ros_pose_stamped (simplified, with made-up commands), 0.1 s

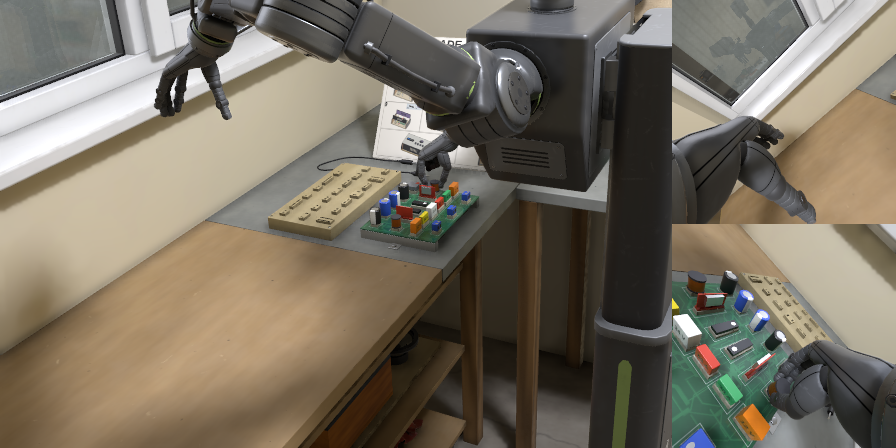R 409 -351 46, -3 2 -100, 97 25 -2, 11, tips 12 27 104, 19 50 105, 5 51 104, -9 36 47, -18 35 43. L 501 268 416, 0 0 -100, -100 0 0, 81, tips 13 10 103, 18 -89 104, 3 -90 105, -11 -90 102, -24 -88 86. Base. Camera -308 1170 796, 49 -75 -44, -86 -51 -9
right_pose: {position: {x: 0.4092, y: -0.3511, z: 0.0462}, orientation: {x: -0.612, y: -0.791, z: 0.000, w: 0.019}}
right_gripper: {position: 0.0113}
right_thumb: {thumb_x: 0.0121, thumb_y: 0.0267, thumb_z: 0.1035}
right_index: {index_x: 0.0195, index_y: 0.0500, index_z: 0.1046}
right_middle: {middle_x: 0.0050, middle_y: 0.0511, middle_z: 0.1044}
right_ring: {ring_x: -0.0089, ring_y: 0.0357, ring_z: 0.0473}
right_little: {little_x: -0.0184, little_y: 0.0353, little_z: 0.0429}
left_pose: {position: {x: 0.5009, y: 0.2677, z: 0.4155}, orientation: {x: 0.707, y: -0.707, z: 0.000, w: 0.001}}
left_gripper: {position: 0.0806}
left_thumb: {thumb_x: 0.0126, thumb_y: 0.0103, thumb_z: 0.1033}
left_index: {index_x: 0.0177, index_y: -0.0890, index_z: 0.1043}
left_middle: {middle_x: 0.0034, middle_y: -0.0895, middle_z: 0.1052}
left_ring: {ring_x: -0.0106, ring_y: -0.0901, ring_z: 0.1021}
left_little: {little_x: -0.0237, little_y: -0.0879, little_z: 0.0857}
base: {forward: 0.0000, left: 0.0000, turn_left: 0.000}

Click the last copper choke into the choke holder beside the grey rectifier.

right_pose: {position: {x: 0.4083, y: -0.3520, z: 0.0456}, orientation: {x: -0.612, y: -0.791, z: 0.002, w: 0.023}}
right_gripper: {position: 0.0000}
right_thumb: {thumb_x: 0.0155, thumb_y: 0.0540, thumb_z: 0.0910}
right_index: {index_x: 0.0174, index_y: 0.0372, index_z: 0.0995}
right_middle: {middle_x: 0.0044, middle_y: 0.0385, middle_z: 0.0988}
right_ring: {ring_x: -0.0091, ring_y: 0.0358, ring_z: 0.0471}
right_little: {little_x: -0.0181, little_y: 0.0353, little_z: 0.0429}
left_pose: {position: {x: 0.5033, y: 0.2662, z: 0.4157}, orientation: {x: 0.707, y: -0.707, z: 0.000, w: 0.001}}
base: {forward: 0.0001, left: 0.0002, turn_left: 0.000}
